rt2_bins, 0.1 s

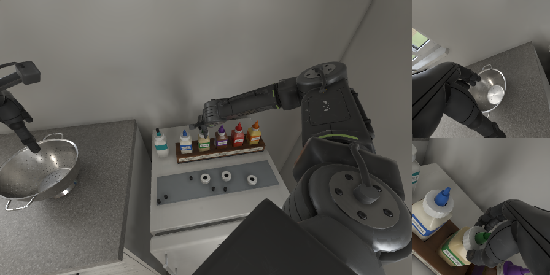R 527 -409 137, -1 0 -100, 91 -42 -1, 33, tips 12 15 104, 20 61 105, 4 60 105, -8 36 47, -18 35 43. L 510 31 448, 0 0 -100, -100 0 0, 81, tips 13 10 103, 18 -89 104, 3 -90 105, -11 -90 102, -24 -88 86. Base. Head -42 47. Camera 113 -56 691, 51 -45 -73, -67 -75 0

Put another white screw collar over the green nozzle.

0 128 128 128 128 128 85 198 128 128 128 128 128 128 128 128 128 128 128 128 128 128 128 128 128 128 128 128 128 0 128 128 128 128 128 128 128 128 128 128 128 128 128 128 128 128 128 128 128 128
